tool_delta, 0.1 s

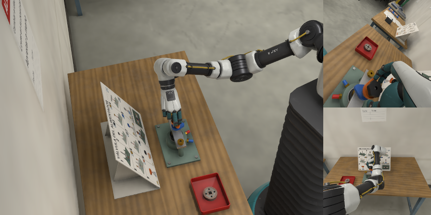R -17 1384 1182, -1 100 0, 20 1 -98, 47, tips 15 15 124, 23 78 125, 6 78 125, -10 40 66, -21 39 60. Base. Camera 1562, -4 74 67, 100 5 0

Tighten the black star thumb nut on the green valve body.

R501502499499501474482t500512500i500488500m500489500r500500500l500500500 B500500500
